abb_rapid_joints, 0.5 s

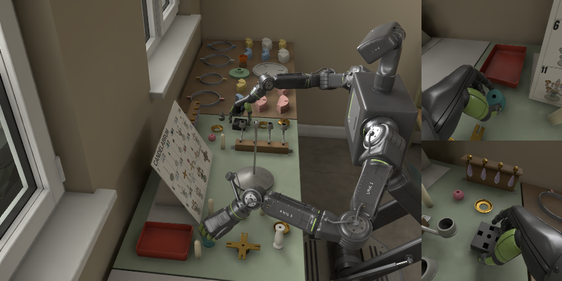R joints 28 60 -29 94 69 -49 32, 534 -333 29, 5 43 -90, 99 -12 0, 49, tips 15 3 125, 15 90 125, 6 43 74, -10 40 66, -21 39 59. L joints 38 62 -38 94 44 -58 75, 576 403 62, 28 -33 -90, -77 -64 0, 19, tips 15 -23 124, 15 -69 125, 6 -43 73, -10 -40 66, -21 -39 59. Torso joints 331. Base. Camera 418 1376 1106, 12 -81 -57, -99 -14 -2
T_ROB_R: MoveAbsJ [27.7,60.1,-29.3,93.9,69.0,-49.5,31.6], vmax, fine, tool0;
T_ROB_R: g_MoveTo 48.9;
T_ROB_R: Set_thumb [14.8,2.9,124.7];
T_ROB_R: Set_index [15.0,90.2,125.3];
T_ROB_R: Set_middle [6.0,43.4,74.1];
T_ROB_R: Set_ring [-9.9,40.1,65.7];
T_ROB_R: Set_little [-21.3,39.0,59.4];
T_ROB_L: MoveAbsJ [38.2,62.1,-37.7,93.7,43.9,-57.6,75.2], vmax, fine, tool0;
T_ROB_L: g_MoveTo 18.7;
T_ROB_L: Set_thumb [15.1,-22.7,124.2];
T_ROB_L: Set_index [15.1,-69.3,125.2];
T_ROB_L: Set_middle [6.2,-43.4,73.5];
T_ROB_L: Set_ring [-9.9,-40.1,65.8];
T_ROB_L: Set_little [-21.4,-39.2,59.2];
Set_torso [331.3];
Set_base [0.0,0.0,0.0];

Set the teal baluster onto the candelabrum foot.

T_ROB_R: g_MoveTo 48.8;
T_ROB_R: Set_thumb [14.5,3.2,124.4];
T_ROB_R: Set_index [14.8,90.3,124.9];
T_ROB_R: Set_middle [6.0,43.5,74.5];
T_ROB_R: Set_ring [-10.0,40.4,65.7];
T_ROB_R: Set_little [-21.0,39.4,59.4];
T_ROB_L: MoveAbsJ [39.4,63.2,-36.9,95.6,46.2,-59.4,74.3], vmax, fine, tool0;
T_ROB_L: g_MoveTo 2.1;
T_ROB_L: Set_thumb [17.1,-45.1,117.7];
T_ROB_L: Set_index [18.1,-46.7,118.1];
T_ROB_L: Set_middle [6.2,-43.5,68.4];
T_ROB_L: Set_ring [-9.8,-40.0,60.6];
T_ROB_L: Set_little [-20.1,-39.7,55.1];
Set_base [0.1,0.0,0.0];
